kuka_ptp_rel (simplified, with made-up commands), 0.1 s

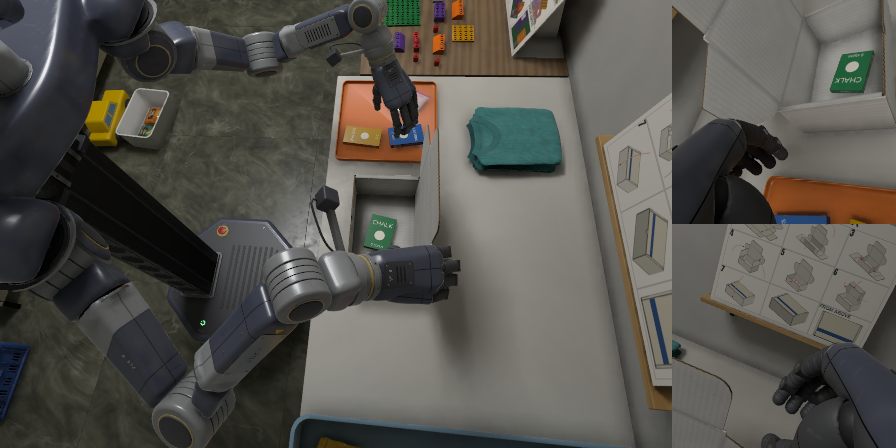R joints 40 70 -50 93 52 -73 38, 619 -155 320, 27 37 -89, 96 0 29, 26, tips 15 26 124, 21 67 125, 4 67 125, -13 68 122, -27 70 109. L joints 44 54 -44 77 66 -90 -43, 557 249 135, -1 0 -100, -59 81 1, 77, tips 15 -1 125, 21 -93 125, 4 -93 125, -12 -93 122, -28 -95 107. Torso joints 527. Base. Camera 547 -346 901, -11 38 -92, 99 9 -8

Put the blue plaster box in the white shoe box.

R: GRIP(26.1)
L: PTP_REL {A1 -1.19, A2 1.98, A3 0.37, A4 -4.80, A5 1.99, A6 -0.82, A7 -6.02}
